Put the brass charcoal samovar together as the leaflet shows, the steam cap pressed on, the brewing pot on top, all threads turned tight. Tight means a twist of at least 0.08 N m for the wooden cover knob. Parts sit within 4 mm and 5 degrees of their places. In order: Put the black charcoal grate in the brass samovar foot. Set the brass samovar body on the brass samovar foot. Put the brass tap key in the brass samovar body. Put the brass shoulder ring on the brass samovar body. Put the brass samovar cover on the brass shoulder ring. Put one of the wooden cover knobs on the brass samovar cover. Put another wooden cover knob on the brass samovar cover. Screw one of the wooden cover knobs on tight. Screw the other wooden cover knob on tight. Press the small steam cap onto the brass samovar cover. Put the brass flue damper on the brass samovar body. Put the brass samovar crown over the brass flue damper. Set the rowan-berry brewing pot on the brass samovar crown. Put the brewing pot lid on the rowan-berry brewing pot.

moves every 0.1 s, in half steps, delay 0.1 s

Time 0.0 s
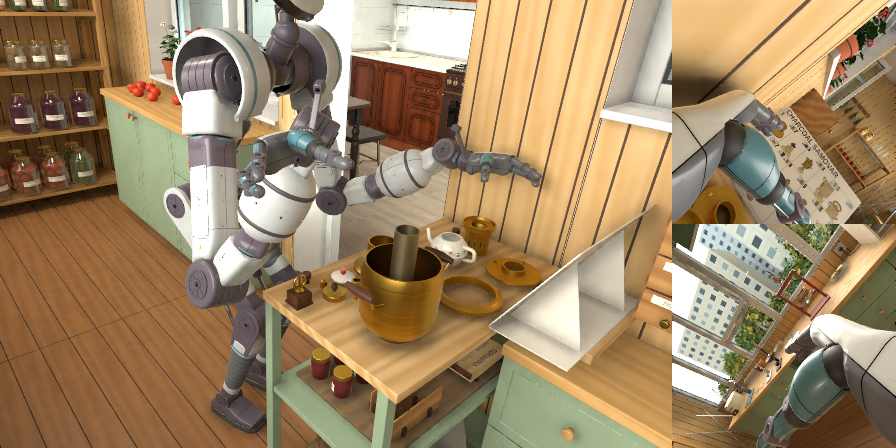C526 R489568428543503410410508458119t521486652i530630654m506630655e438664500 L626616570502509400400504498119t521513652i530370654m506370654e509673665

hold
R500494500e527506528 L500494500e503494507
R500480500e573508575 L500480500e507480516
R499464502e605494611 L502462501498500499500e509460520
R500450504498500499500e615472619 L503446502e511448521
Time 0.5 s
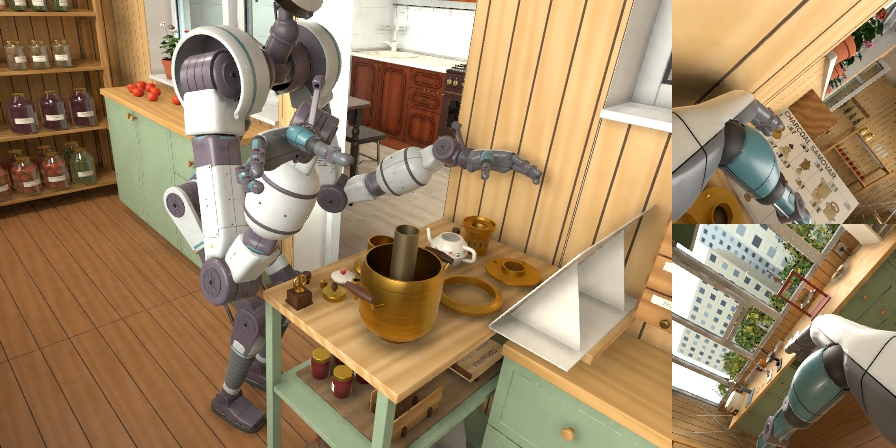C526 R489563428543503410410507457119t521486652i530630654m506630655e450665511 L626612569502508400400504498119t521513652i530370654m506370654e510669667

R500440504e624452616 L500434500499500497500e514444516
R504442505498502499500e597444594 L505444503e511446513
R502452501e569442579 L502452501e504446512
R497460498499502497500e547442573 L497456498e500448512
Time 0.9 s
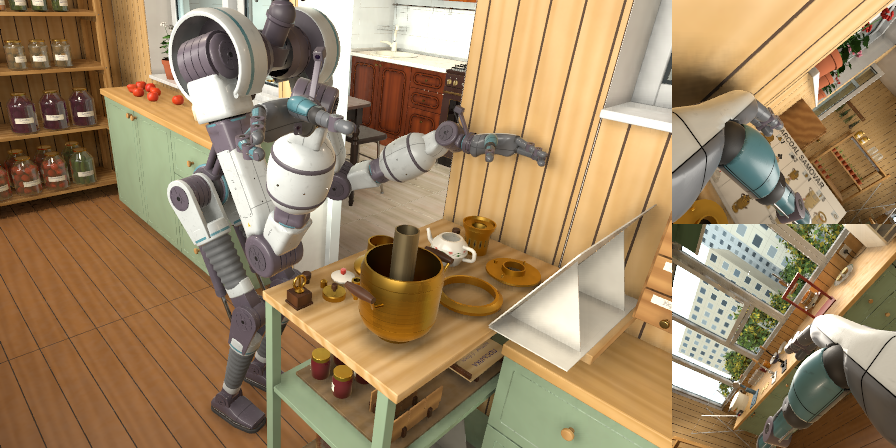C526 R489551429543503410410508457119t521486652i530630654m506630654e471653531 L627600570503508400400505498119t521514652i530370654m506370654e512657670

R496458500e547436573 L497450498e501446510
R499458502e546432575 L500456500e498446511
R503460502e546426578 L502460501e497444512
R503462502e548418586 L501466503e496444514
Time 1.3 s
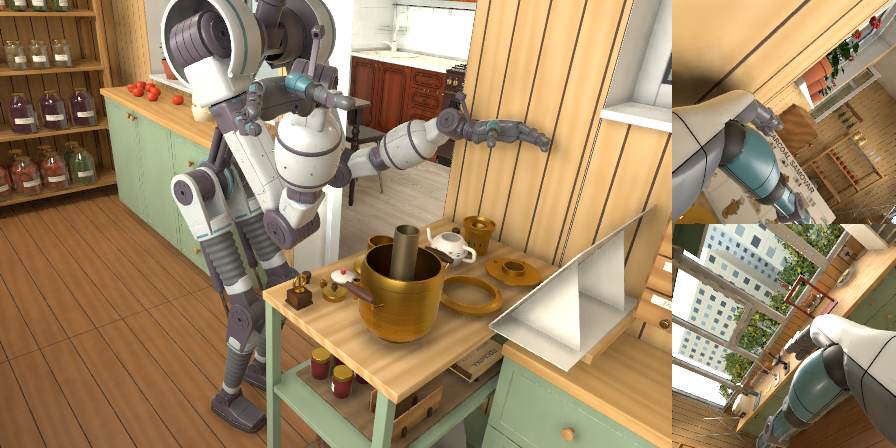C526 R489542428543502410410509458119t521486652i530630654m506630654e481639546 L626590569503508400400506498119t521514652i530370654m506370654e512646672

R500472500499500502500e544414593 L499476502e491446515
R503492499501500503500e537424593 L497496501502500504500e487456518
R504508498e531452568 L498512499e492478514
R504510498502502501500e521480531 L500512500
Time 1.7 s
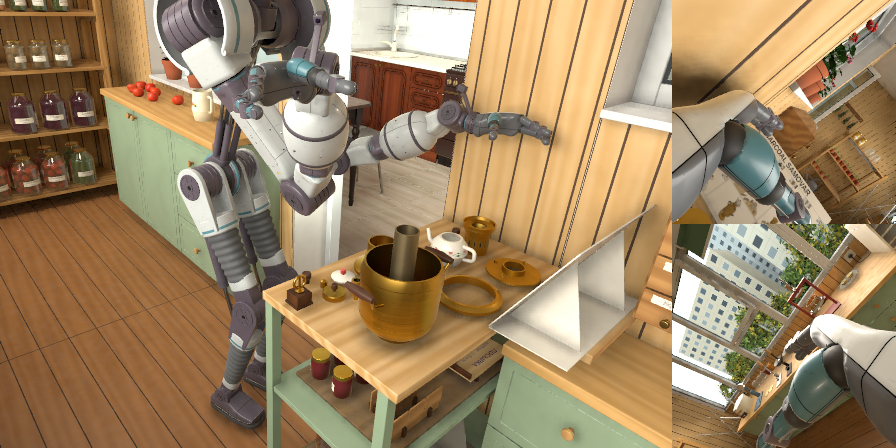C526 R489539428543503410410508457119t521486652i530630654m506630654e489624563 L626587570503508400400504498119t521514652i530370654m506370654e510637675

Re510498506
R500492500
hold
B498501499
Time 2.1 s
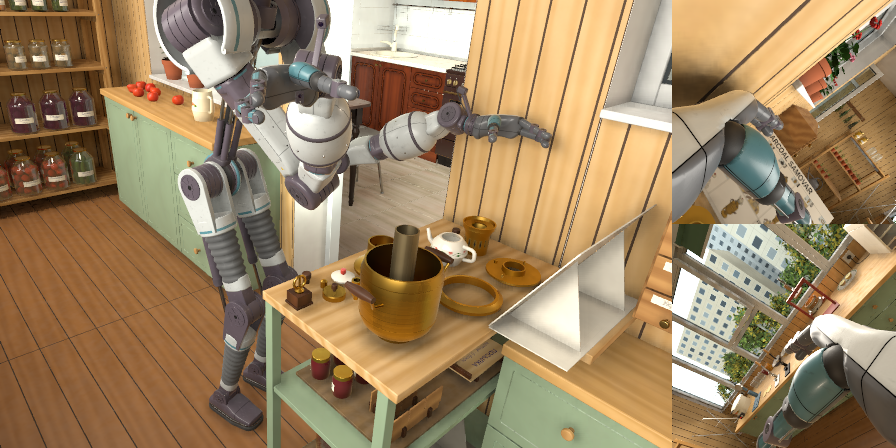C526 R489540428542503409410508458119t521486652i530630654m506630654e491623564 L626588569503509400400504498119t521514652i530370654m506370654e510637676

B490504494
B478509485
B465514476
B454519469
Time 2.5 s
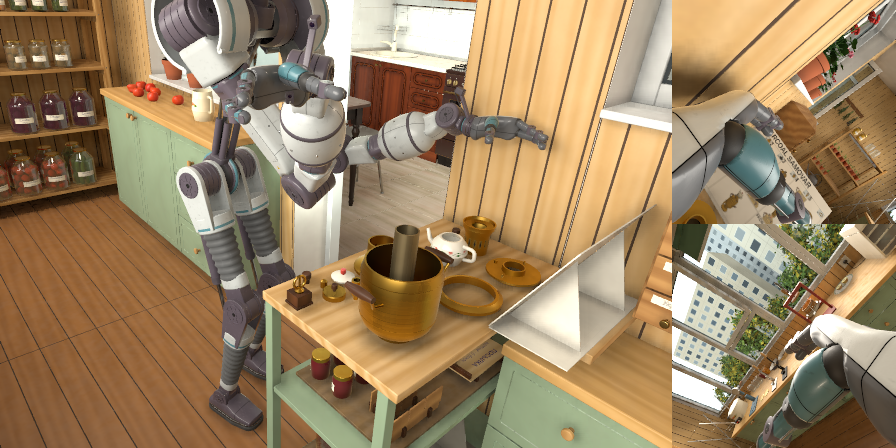C526 R478541432539504408408508462119t521486652i530630654m506630654e484623569 L620589568498509400400504502119t521514652i530370654m506370654e508637680

R489492510 B446522464
B442524461
B442525460
B445524462
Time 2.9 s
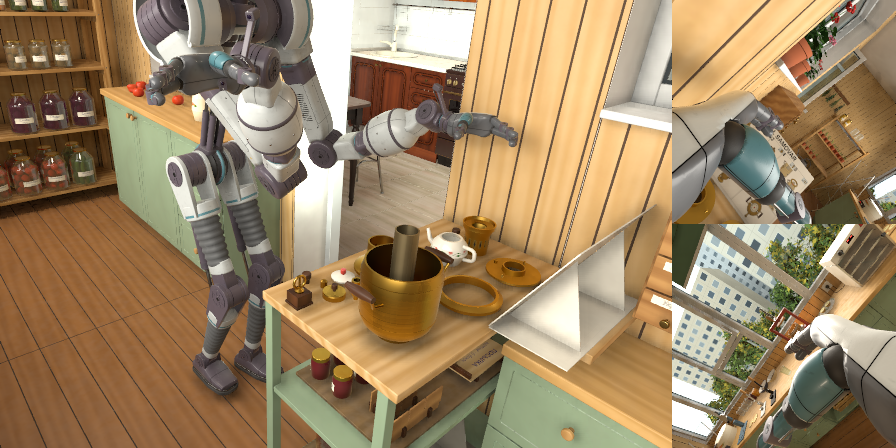C526 R442540450529503404404508472119t521486652i530630654m506630654e463623584 L598588570488509401401504513119t521514652i530370654m506370654e500637692

B450521466
B459517472
B470512479
B483507488
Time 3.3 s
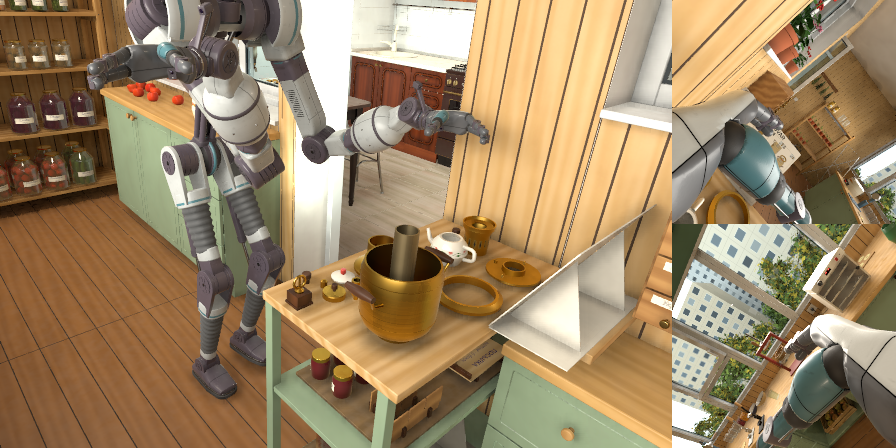C526 R416539467520503402402508480119t521486652i530630654m506630654e449623598 L582587573480508402402504521119t521514652i530370654m506370654e495637702

hold
hold
hold
hold
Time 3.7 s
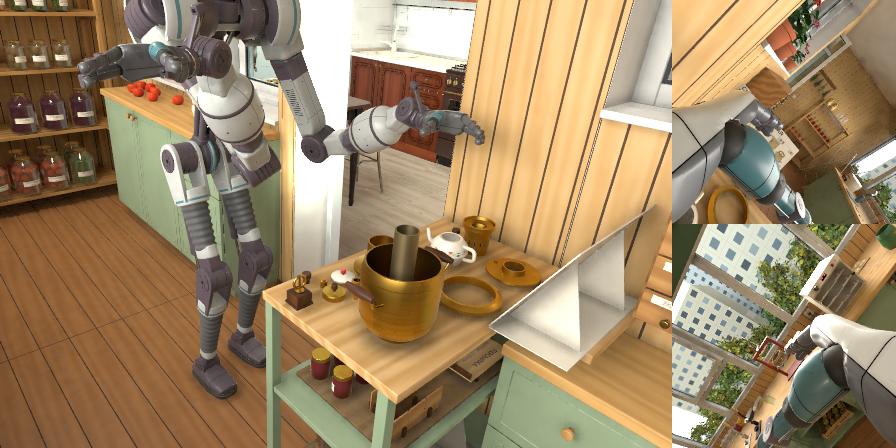C526 R416540467520503402402508481119t521486652i530630654m506630654e449623599 L582589572479509403402504522119t521514652i530370654m506370654e494637703

hold
hold
hold
hold
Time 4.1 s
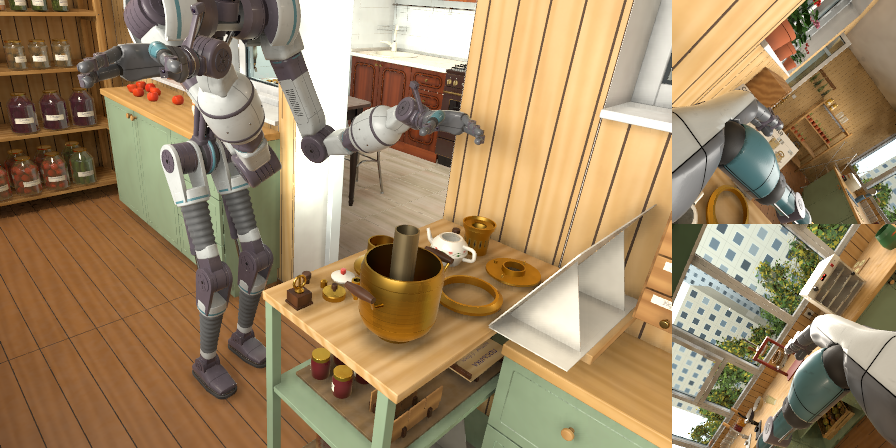C526 R415539468519503402402508481119t521486652i530630654m506630654e449623599 L581588573479509403402504522119t521514652i530370654m506370654e494637703

hold
hold
hold
Li499500500m500506500
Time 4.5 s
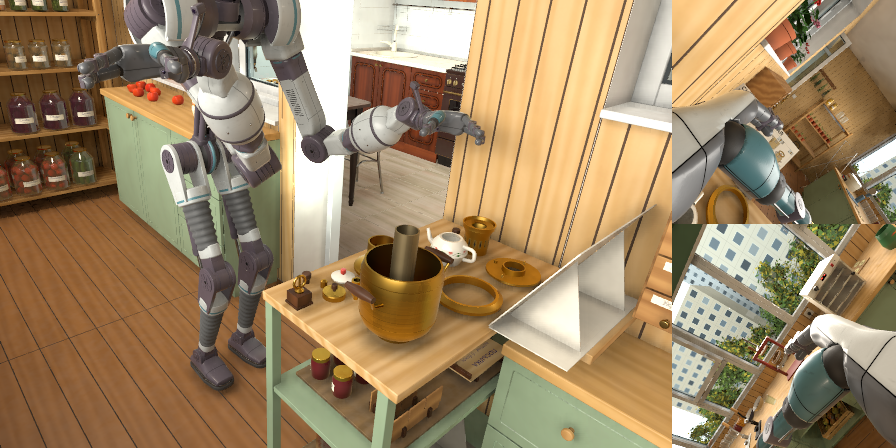C526 R415540467519503402402508481119t521486652i530630654m506630654e449623599 L581588572479509403402504522119t521514652i530370654m506370654e494637703

Li496500500m500535495
Li494500499m501565470
Li493500499m502563449
Lm503538447
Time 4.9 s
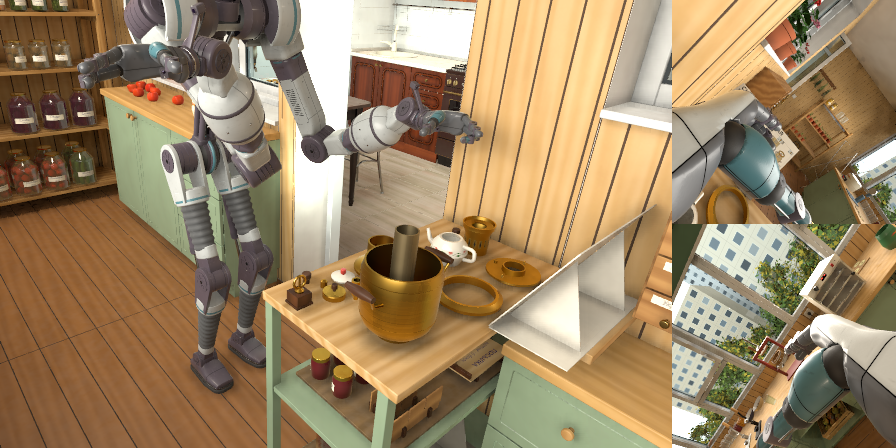C526 R415540467519503402402508481119t521486652i530630654m506630654e449623599 L581588572479509403402504522092t521514652i524371653m507433626e494637703

hold
Lm501503487
Lm500501496
hold
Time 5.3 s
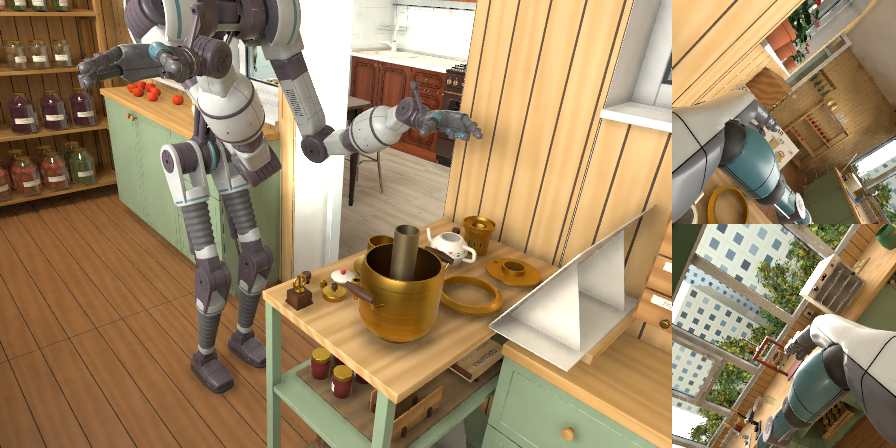C526 R415540467519503402402508481119t521486652i530630654m506630654e449623599 L581588572479509403402504522086t521514652i522370653m508446593e494637703

hold
L496512502503500499500t500499500i500508502
L491528506505498499500t500495501i500512502
L483552513510496499500t500492501i500514501
L478570517514496499500t500490501i500512500
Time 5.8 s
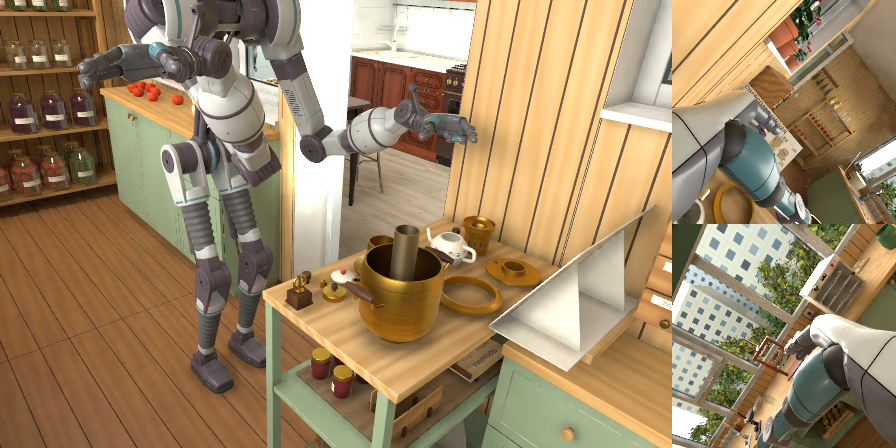C526 R415540467519503402402508481119t521486652i530630654m506630654e449623599 L580594574480513403402504520075t522509653i522383655m508446593e491638705

L471584520519496500500t500490500i500510500
L470590522519494500500t500490500i500510500
L470594522519494500500t500490500i500511500
L471594520520494498500t500489500i500511500
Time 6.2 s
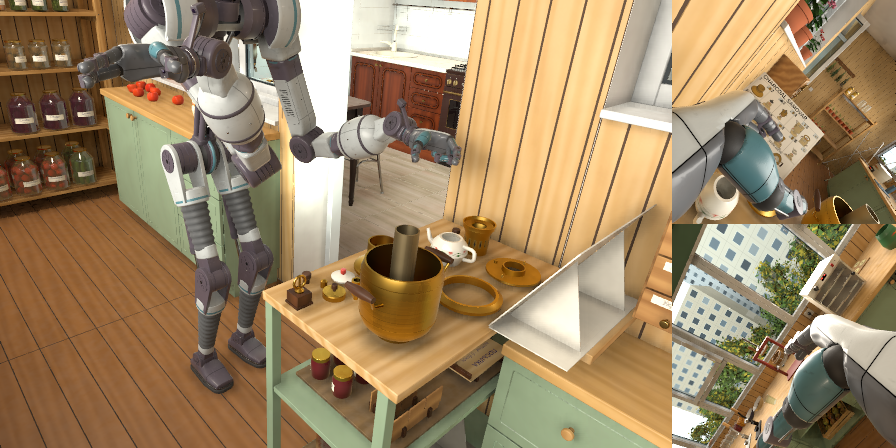C526 R415540467520503402402508481119t521486652i530630654m506630654e449623599 L574613578484525405401502517055t522496653i522396654m508446593e480641711

L471594520520494498500t500488500i500511500
L469596521520494498500t500488500i500505500
L469596521522494499500t500489500i500504500
L470594522522494499500t500490500i500504500
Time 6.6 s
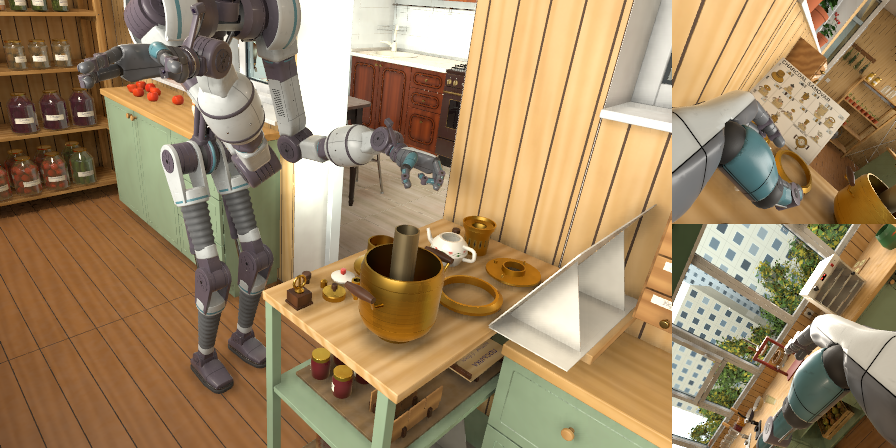C526 R415539467520503402402508481119t521486652i530630654m506630654e449623599 L568634583489539409401501513037t522482653i522405654m508446593e468642714

L471594520520496498500t500495499i501509499m500500498
L471594520520496498500t500502500i499500500m500499500e462500519
L472588518519494500500t499500500i500500501m500500501e472498523
L473582517519494500500t500498500i500501500m500500501e470498515
